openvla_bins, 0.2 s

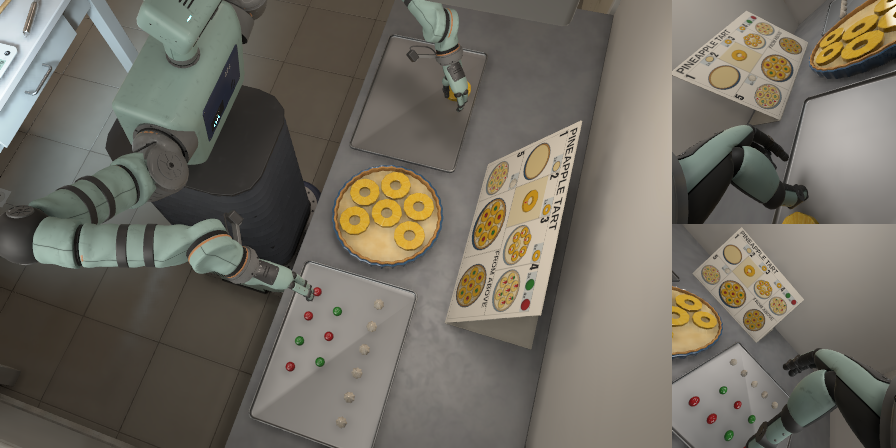R -96 118 1075, 9 39 92, 94 26 -20, 81, tips 13 -10 103, 20 89 104, 5 90 105. L 296 -310 1444, 9 38 92, -52 -77 37, 23, tips 13 -15 105, 13 -64 106, 6 -36 62. Base. Camera 1293, -9 -38 -92

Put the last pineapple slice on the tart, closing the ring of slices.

128 128 128 128 128 128 255 128 128 128 128 128 128 128 128 128 141 109 141 130 136 148 73 128 128 128 128 128 128 128 128 128 128 128 128
